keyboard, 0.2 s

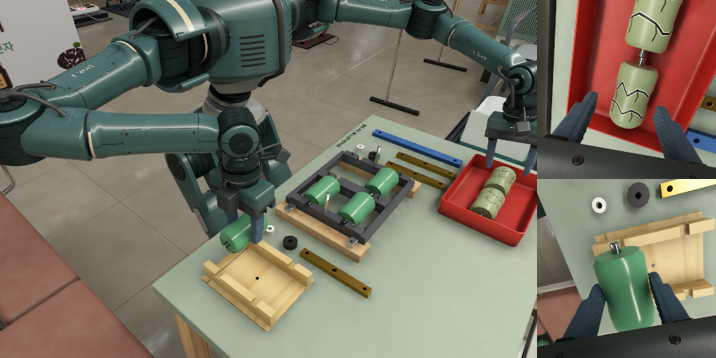R -47 498 478, 0 100 0, 76 0 -65, 51. L 559 518 696, 13 98 -12, -75 18 63, 66. Base. Camera 600, 0 62 78, 100 1 0

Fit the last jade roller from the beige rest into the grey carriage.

R> d23 r32 w24 x7 L> a13 r7 w9 k1 q14 j2
